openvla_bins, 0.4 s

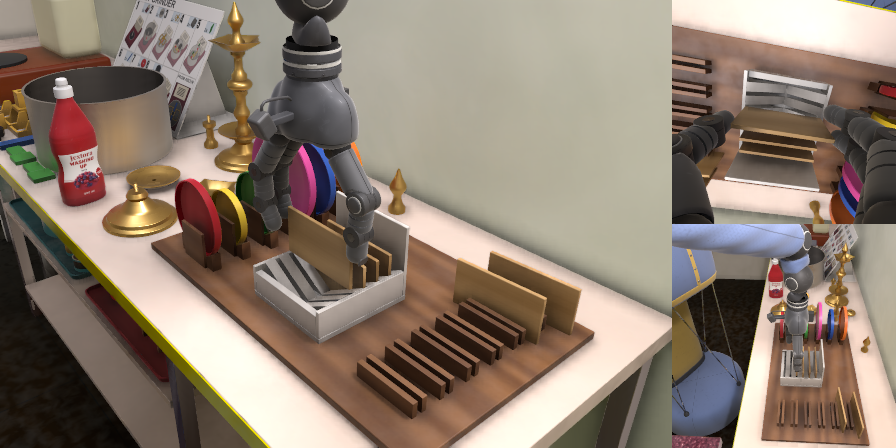R -26 2 734, -1 88 47, -72 -33 61, 105, tips 0 -68 177, 15 53 178, -15 66 178. Camera 471, 0 -88 -47

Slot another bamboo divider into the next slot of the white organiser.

128 132 131 128 128 128 151 128 128 128 128 128 128 128 128 128
